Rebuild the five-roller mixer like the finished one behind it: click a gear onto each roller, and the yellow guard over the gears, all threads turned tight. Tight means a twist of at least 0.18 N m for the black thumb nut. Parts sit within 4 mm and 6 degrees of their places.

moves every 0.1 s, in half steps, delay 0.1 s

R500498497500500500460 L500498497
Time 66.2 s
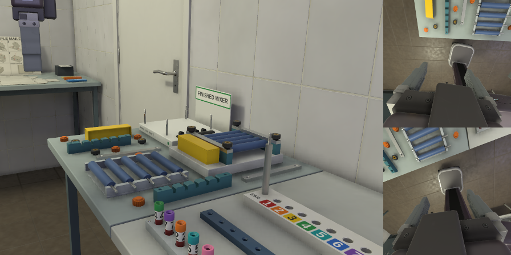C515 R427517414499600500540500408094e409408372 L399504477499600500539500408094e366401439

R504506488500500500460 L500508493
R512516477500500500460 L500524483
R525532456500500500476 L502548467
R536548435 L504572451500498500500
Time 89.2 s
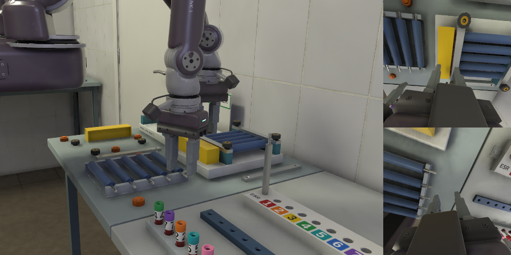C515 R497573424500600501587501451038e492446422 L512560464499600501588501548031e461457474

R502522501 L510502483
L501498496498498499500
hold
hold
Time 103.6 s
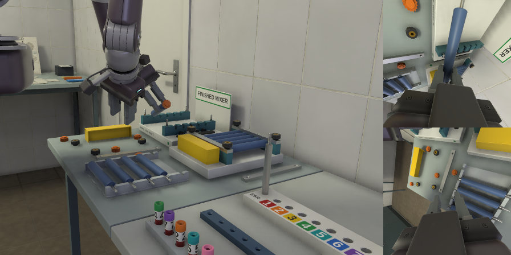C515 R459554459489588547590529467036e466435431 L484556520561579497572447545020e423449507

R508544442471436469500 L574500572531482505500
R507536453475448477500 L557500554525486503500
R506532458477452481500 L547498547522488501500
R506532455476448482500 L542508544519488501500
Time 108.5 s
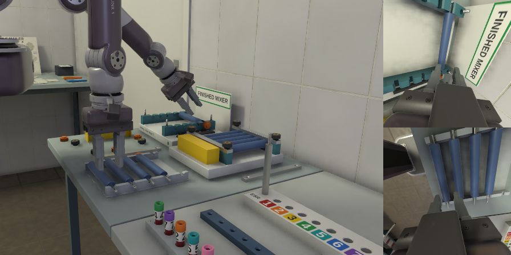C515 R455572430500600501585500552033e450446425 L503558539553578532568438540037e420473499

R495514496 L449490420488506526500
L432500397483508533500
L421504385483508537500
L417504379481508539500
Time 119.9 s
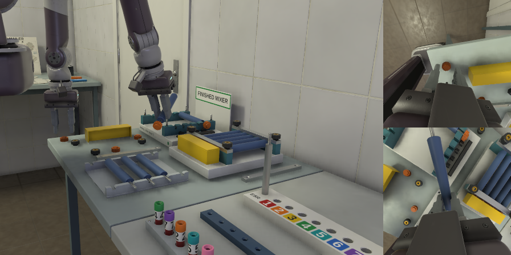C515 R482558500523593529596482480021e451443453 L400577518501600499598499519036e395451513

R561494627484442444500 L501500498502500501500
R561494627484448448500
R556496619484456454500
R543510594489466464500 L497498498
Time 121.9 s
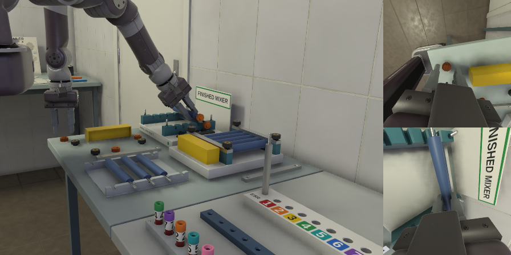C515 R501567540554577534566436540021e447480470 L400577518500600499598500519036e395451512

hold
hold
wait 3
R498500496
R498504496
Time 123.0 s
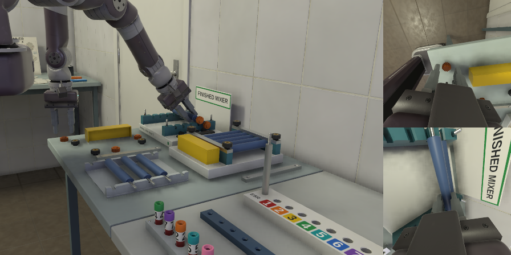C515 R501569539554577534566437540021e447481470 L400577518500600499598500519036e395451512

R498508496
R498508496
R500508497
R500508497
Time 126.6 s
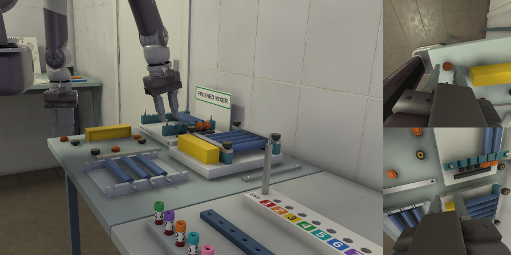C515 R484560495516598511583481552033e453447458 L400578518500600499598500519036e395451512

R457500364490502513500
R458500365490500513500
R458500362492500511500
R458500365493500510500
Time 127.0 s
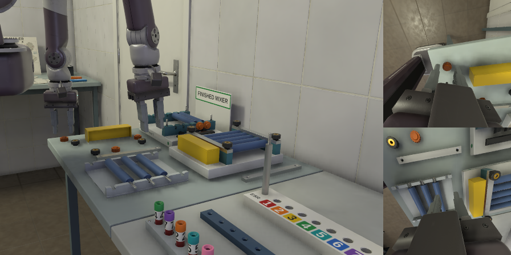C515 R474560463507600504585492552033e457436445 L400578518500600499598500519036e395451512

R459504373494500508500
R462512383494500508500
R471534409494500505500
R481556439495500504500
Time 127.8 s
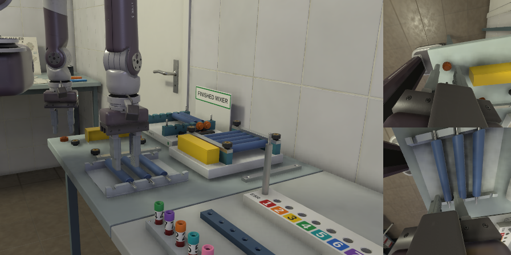C515 R465574435500600500585500552033e457446429 L400578518500600500598500519036e395451512

R498498499500500500500
hold
R498498499
hold
hold
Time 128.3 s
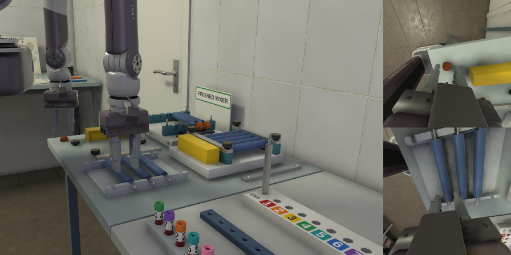C515 R465574435500600500585500552033e457447429 L400577518500600500598500519036e395451512

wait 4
R499500502
hold
hold
hold
R496504499 L500504497499500502500
R496512499502502501500 L500510497
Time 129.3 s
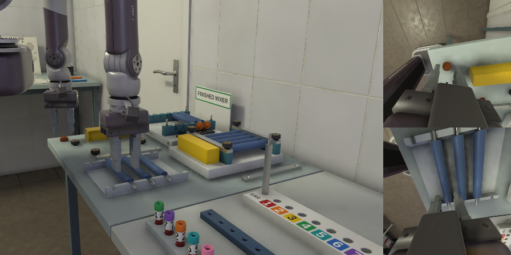C515 R465574435500600500585500552033e457448430 L400578518500600499598500519036e395452512

R497522500 L498518499
R500528500 L498522499
R498526499 L498520499
R498518499 L498514499
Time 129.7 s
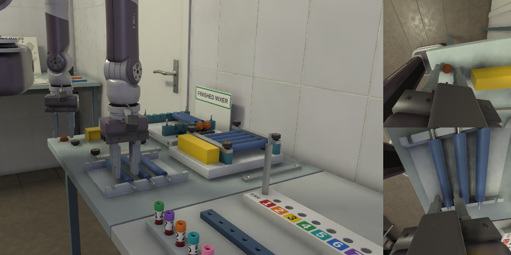C515 R464580436500600500586500552033e458453430 L400582518499600499598501519036e396456513

R497508498
L498500499
hold
R498498499500500500467 L498498499502500501464
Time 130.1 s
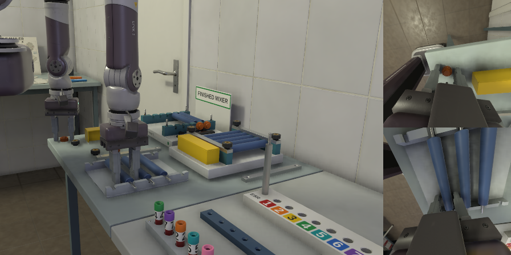C515 R464581436500600500586500552033e458455430 L400584518499600499598501519036e395457513

hold
hold
L501500498
hold
hold
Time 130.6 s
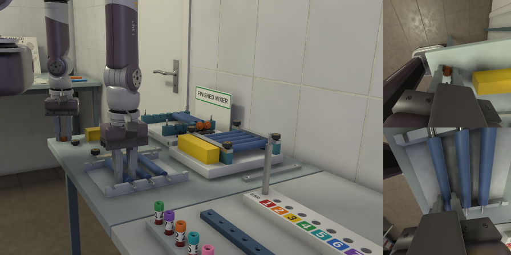C515 R464581436500600500586500552021e458455430 L400584518499600500598501519023e395457512

hold
R500476497 L500480497500500497500
R500452500500502500500 L504460495498502496500
R499436504504514501500 L518440486497512490500
R499434512509530504500 L537426473493524482500
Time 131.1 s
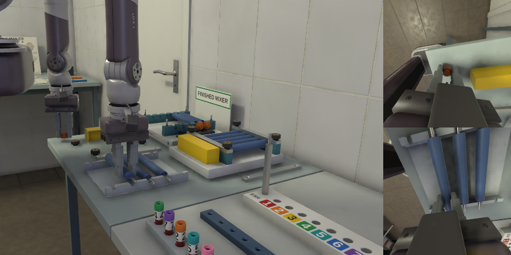C515 R464574436500600501587500550021e458446430 L401578517501600499598499518023e396450512

R499452522516554509500 L560422455488538469500
R502474531520578513500e533482512 L580422442485548459500e511438498
R501486536524590518500 L588424435484554454500
R500484537525594523500 L587420430487554450500
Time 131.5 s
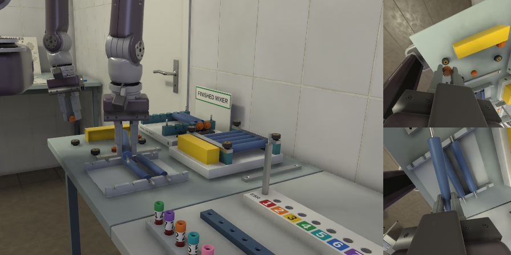C515 R465565442497599514600502506021e466439432 L416561508523597488596476489023e398435510

R500484537524594528500 L585420431491552448500
R500484540523594532500 L586420434495550446500
R500484540523592537500 L585420436497548443500e487484468
R501484538522588541500 L578424438499544444500
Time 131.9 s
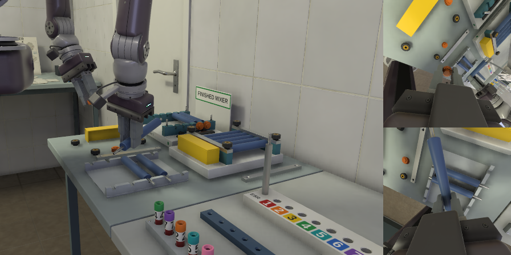C515 R466563449493595532582523448021e471439431 L432546495546584472575446461023e398429505

R501482538523588547500 L569446444500534456500
R500482540522586551500 L560470452499524467500
R503482540520582557500 L545496466499514482500
R503482540518578560500 L529510477499506492500
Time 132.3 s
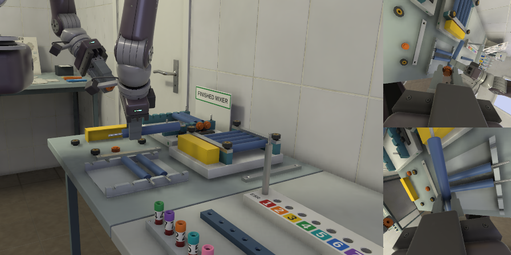C515 R466559458490585551522552417021e475441429 L448535483561567458542427445023e398430499

R501480538517578565500 L514508488
R500478537518572566500 L501502496
R498480533516562559500 L497498498
R496480529513550550500
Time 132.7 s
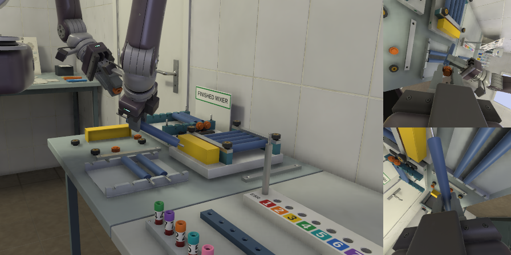C515 R467555467487570570443553437021e479445428 L452537480563564456538426445023e402433499

R488478526509530532500
R482476521505514514500
R484482511
hold
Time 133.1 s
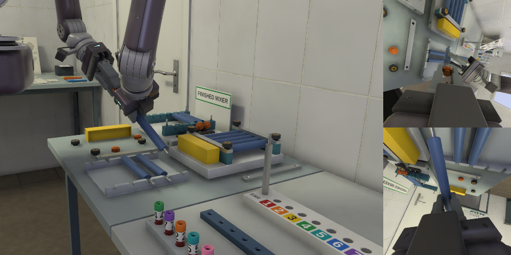C515 R465551472488564576423542452021e478445430 L452537480563564456538426445023e402433499

hold
hold
hold
hold
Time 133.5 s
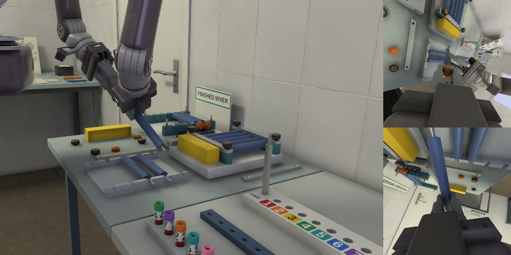C515 R465550473488564576423542453021e477444431 L452537480563564456538426445023e402433499

hold
hold
L506504492
L513510485
L515512486
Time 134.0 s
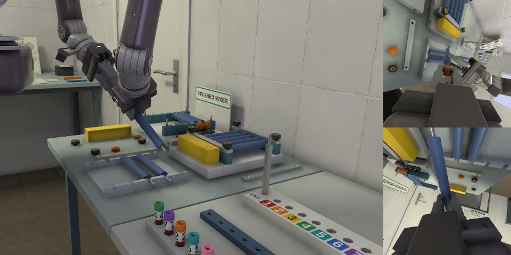C515 R465550473488564576423542452021e477444431 L453537479563564456538426445023e402433498

L510510490
L506508492
L506506492
L504504495
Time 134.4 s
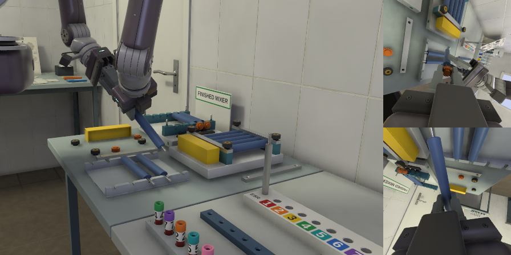C515 R465550473488564576423542453021e477444431 L456540477563564456538426445023e406436497

hold
hold
hold
L504504495
L510510490
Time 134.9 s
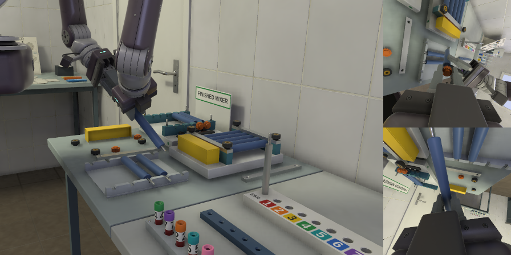C515 R465550472489564576423542453021e477444431 L456541477563564456538426445023e406436497

L515514486
L516516485
L514514488
L509510492
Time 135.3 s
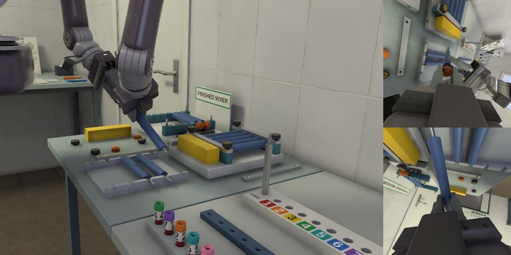C515 R466551472489565575423542452021e477444430 L458542476563564456537426445023e407438496

L501502496
L494494501
L490490503
L489488504
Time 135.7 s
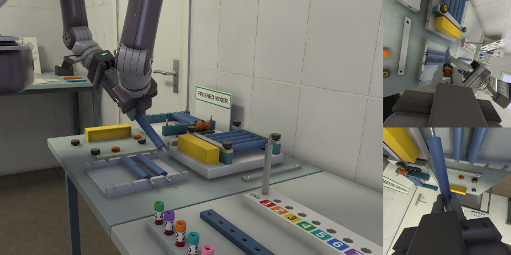C515 R465550472488564576423542453021e477444431 L457541477563565456538426445023e407437496

L491490506
R501502498
hold
hold
L494494501500500500513
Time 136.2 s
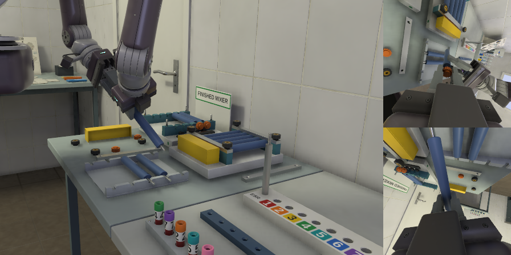C515 R464550473488563576423542452021e477444431 L456541477562565456538426445022e406436496

L496494499
L497496500
L501500498
hold
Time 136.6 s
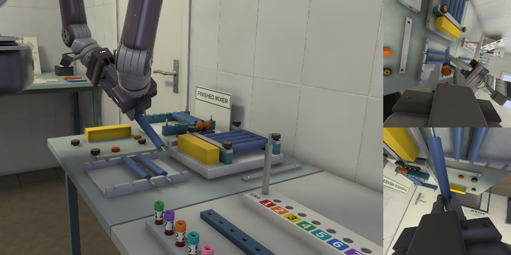C515 R465550473488564576423542452021e477445431 L456540477562565456538426445035e406436496

L498500499
hold
hold
R505500494 L485486507
R512502491 L474478518504500498500
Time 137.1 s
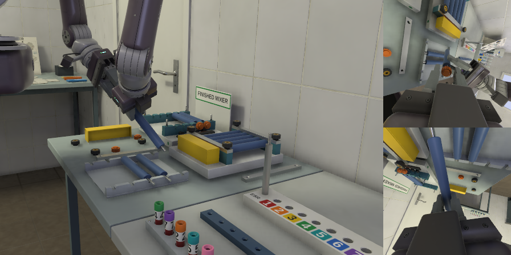C515 R465550472488564576423542452021e478445430 L456540477562565456538426445035e405435497

R510494503498498496500 L477488531517498487500
R510484520498494489500 L483502540534496478500
R519488551497484473500 L484516555554494470500
R531498583497474460500 L479526572574494470500e483532493
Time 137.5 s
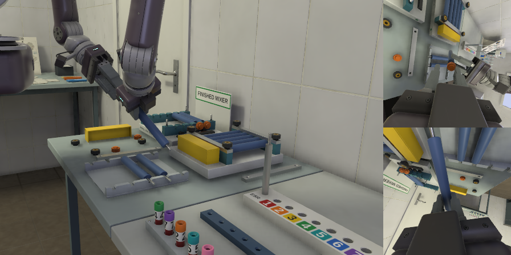C515 R467549474489565575426545450021e476443431 L452538483569564465532430436035e400434497

R539504609494468448500 L473534587589496481500e506532499
R541506612494466444500 L469536589591498495500
R525500573496478462500e476504532 L479522559560498502500e526522505
R508496523e492500514 L490506520523498502500e547508517
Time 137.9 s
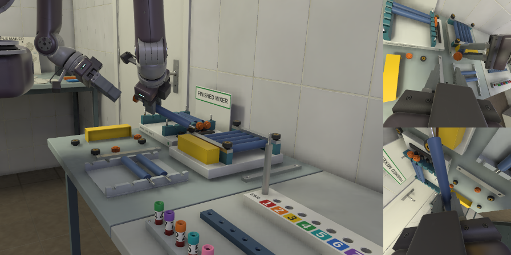C515 R475551495496571571458563435021e467442443 L447545500579561504525474407035e399441496

Re500502503 Le550506520
Le546508519
Le545510520
R498496499500498500500 Le549512524
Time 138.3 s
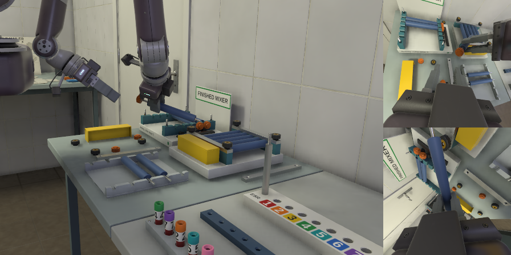C515 R477550498498571570464565433021e465442445 L447546503578562511526484405035e409443501

Re500500497 L498500499e554514528
R505500516500492487500e500500497 L489510514510500510500e558510533
R527506565494470458500e479514535 L473534560537504535500e525496521
R540508601486452435500e469522552 L457550595549508558500
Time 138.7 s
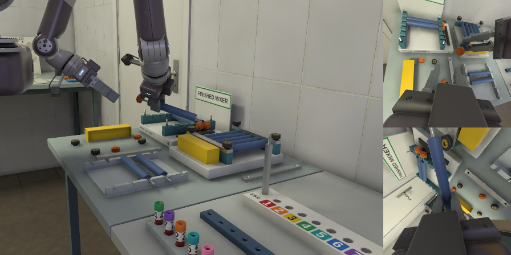C515 R477550499498571570468566432021e465442445 L446547504576564512526488404035e416444505

R539506606481446424500e466528552 L443560604528512580500
R535504593478442422500 L438558594499514589500
R532504578474440424500 L444546576474514583500
R528504563473440428500 L456532557467510568500
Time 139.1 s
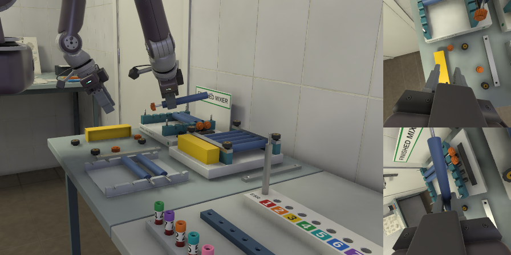C515 R487553523513579560540552424021e457450458 L434561527530594518510516402035e414438516

R524504548473440433500 L469518539476508547500
R518502536472446440500 L480510520481504529500
R512500521478462459500 L490502510490502513500
R504498508485476474500
